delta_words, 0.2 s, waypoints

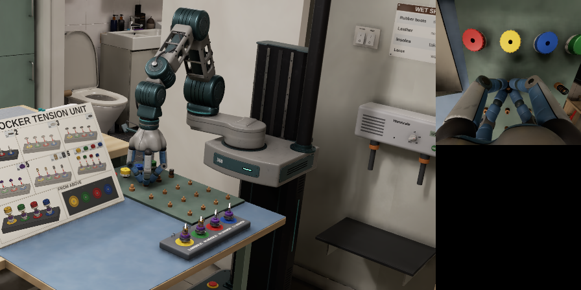R -161 684 1747, 0 100 0, 99 0 15, 13, tips 0 -15 158, 16 0 158, 0 17 158, -16 0 158. Base. Camera 722, 3 31 95, 100 -9 0

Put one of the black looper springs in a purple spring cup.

R down 1 close 13t500505497i491500495m500493496r509500495 B500500500
